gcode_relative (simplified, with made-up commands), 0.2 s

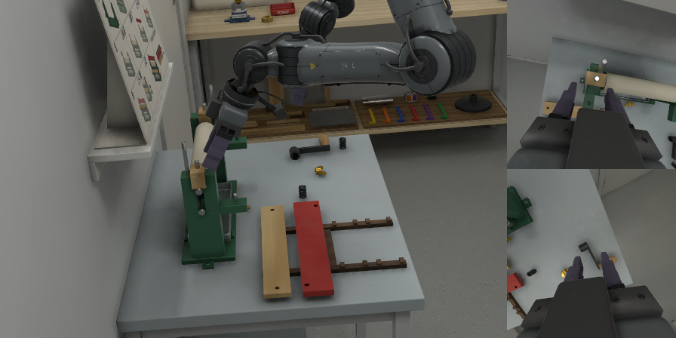R 132 -286 918, 27 -9 -96, -24 -97 2, 36. L 324 186 998, 48 0 -88, 0 -100 0, 54. Base. Camera 195 1562 1648, 3 -89 -45, -100 1 -9

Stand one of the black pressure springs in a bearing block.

T1 G91 G1 X-37.8 Y-0.8 Z-23.0 A-1.2 B-4.6 C-8.9 S36.2
T2 G91 G1 X-18.3 Y19.3 Z-4.2
